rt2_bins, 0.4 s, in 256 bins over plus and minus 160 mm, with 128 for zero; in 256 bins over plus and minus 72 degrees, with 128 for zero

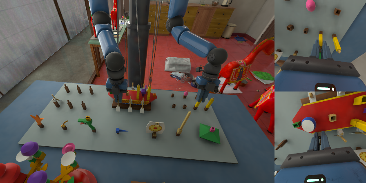R 438 -59 81, -1 0 -100, 0 100 0, 11. L 405 372 97, 21 1 -98, -3 100 0, 12. Base. Camera 869 53 560, -72 -3 -69, -7 100 4

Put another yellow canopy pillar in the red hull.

0 128 129 128 128 128 128 189 128 128 131 128 128 128 233 128 128 128
